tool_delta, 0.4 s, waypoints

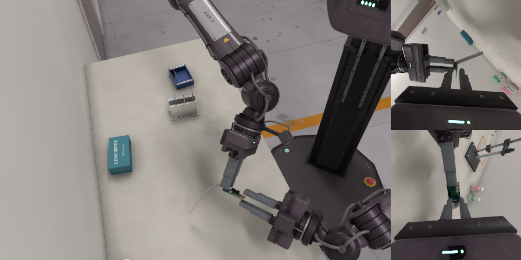R 26 704 418, -36 70 -61, -38 -71 -60, 16. L 67 719 381, -85 0 52, -37 71 -60, 16. Camera 850, -5 77 63, 100 7 0

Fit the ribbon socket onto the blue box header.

R496497500502499506484 L496495460501500500500
